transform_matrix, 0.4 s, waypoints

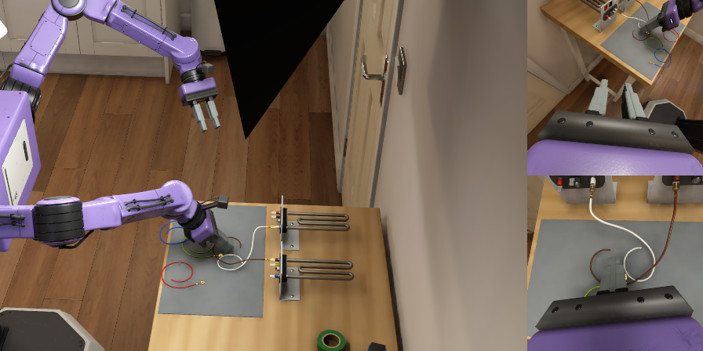R 638 -73 823, 59 15 -80, 24 -97 0, 0. L 570 265 945, 35 -66 -67, -88 -47 0, 28. Camera 729 -1536 2205, 0 78 -62, 100 3 3
right matrix: 0.774 0.238 0.587 0.638 0.187 -0.971 0.147 -0.073 0.605 -0.004 -0.796 0.823; gripper: 0.000
left matrix: 0.313 -0.881 0.354 0.570 -0.589 -0.473 -0.655 0.265 0.745 -0.003 -0.667 0.945; gripper: 0.028

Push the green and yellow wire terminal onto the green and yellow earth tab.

right matrix: 0.775 0.233 0.588 0.640 0.181 -0.972 0.146 -0.081 0.606 -0.006 -0.796 0.821; gripper: 0.038
left matrix: 0.314 -0.881 0.354 0.571 -0.589 -0.473 -0.655 0.265 0.745 -0.003 -0.667 0.944
